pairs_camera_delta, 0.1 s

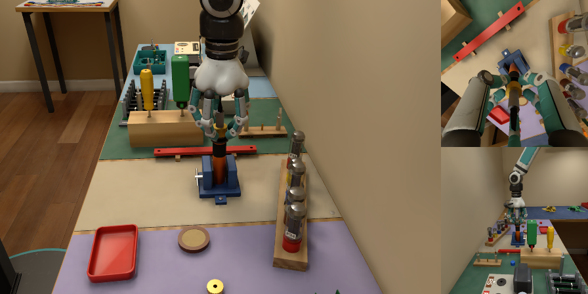R 0 -39 718, -2 84 54, 15 53 -83, 34, tips 0 -25 147, 24 -7 146, 15 20 146, -15 20 147, -24 -8 147. Base. Camera 506, 2 -84 -54

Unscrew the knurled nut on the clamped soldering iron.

position x=+0 y=+0 z=+0 rotation rx=-0.5 ry=+22.7 rz=+14.6 grip=-1 thumb thumb_x=+0 thumb_y=+0 thumb_z=+0 index index_x=+0 index_y=+0 index_z=+0 middle middle_x=+0 middle_y=+0 middle_z=+0 ring ring_x=+0 ring_y=+0 ring_z=+0 little little_x=+0 little_y=+0 little_z=+0
